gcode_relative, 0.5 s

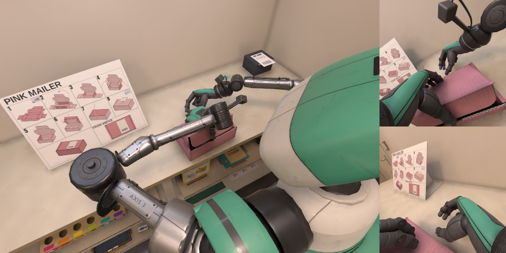R 590 34 66, -23 71 -67, 95 31 -1, 24, tips 13 26 125, 24 65 126, 6 65 126, -10 40 66, -21 39 60. L 471 40 96, 8 -9 -99, -98 -17 -6, 92, tips 15 8 124, 21 -96 125, 4 -102 125, -12 -98 121, -28 -95 107. Base. Camera 61 274 678, 58 -25 -77, -45 -89 -5

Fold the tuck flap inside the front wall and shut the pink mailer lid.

T1 G91 G1 X-17.0 Y-26.3 Z42.9 A1.8 B-6.8 C4.1 S21.3
T2 G91 G1 X0.0 Y0.2 Z-0.3 A0.0 B0.0 C0.0 S78.0
T2 M100 (index) -0.1 -1.4 -0.3
T2 M100 (middle) 1.5 -1.4 -0.4
T2 M100 (ring) 0.1 -1.5 -0.1
